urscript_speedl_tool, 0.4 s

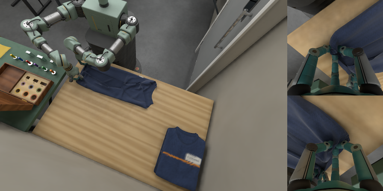R -491 1004 493, 13 99 -5, -92 14 35, 4, tips 0 -12 144, 7 5 143, -7 5 143. L -449 1005 639, 12 99 -5, 93 -13 -35, 4, tips 0 12 145, 8 -5 144, -8 -5 143. Base. Camera 1822, 4 94 33, 100 -4 0

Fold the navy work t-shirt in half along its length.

speedl(in_tool([-0.003, 0.009, -0.063, -0.09, 0.00, 0.00]), a=5) # right
rq_move(255) # right
set_thumb([0.000, 0.000, 0.000]) # right
set_index([-0.001, -0.002, -0.001]) # right
set_middle([0.000, -0.002, -0.002]) # right
speedl(in_tool([0.002, -0.005, -0.062, 0.09, -0.01, 0.00]), a=5) # left
rq_move(255) # left
set_thumb([0.000, -0.003, 0.001]) # left
set_index([-0.002, 0.000, -0.001]) # left
set_middle([0.000, 0.000, 0.000]) # left
set_base([0.000, 0.000, 0.000])
